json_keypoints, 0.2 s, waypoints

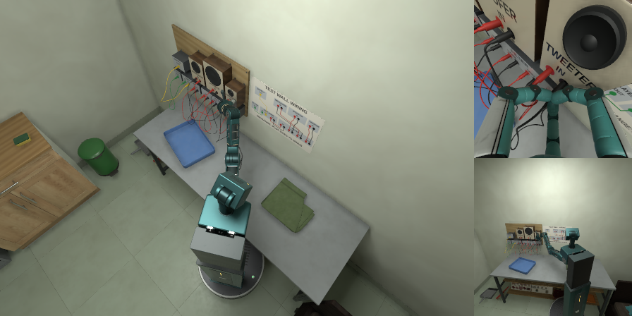R 767 175 410, 75 1 -66, -13 -98 -16, 0, tips 0 -10 138, 5 3 134, -9 5 138. Base. Camera -314 -129 1620, 50 12 -86, 22 -97 0
{"arm": {"points": [676.8, 174.0, 489.2, 768.0, 184.8, 411.2, 765.3, 165.1, 408.0], "thumb": [0.0, -9.8, 137.8], "index": [4.7, 2.7, 134.4], "middle": [-8.6, 4.9, 138.3]}, "base": [0.0, 0.0, 0.000]}

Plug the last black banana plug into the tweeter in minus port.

{"arm": {"points": [676.5, 173.8, 489.6, 767.6, 185.1, 411.7, 764.9, 164.7, 408.3], "thumb": [0.0, -18.3, 142.3], "index": [15.2, 8.7, 141.9], "middle": [-13.6, 7.9, 141.4]}, "base": [-0.1, 0.0, 0.000]}
